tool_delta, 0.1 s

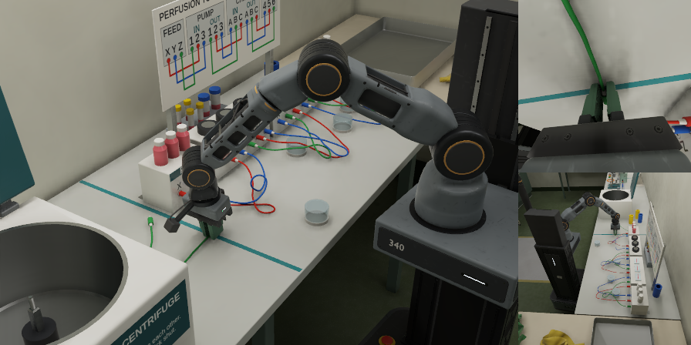R -122 887 1191, 10 98 15, -83 -1 56, 11. Base. Camera 903, -1 53 85, 100 2 0

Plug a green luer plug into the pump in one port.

R500498491499499499489 B500500500
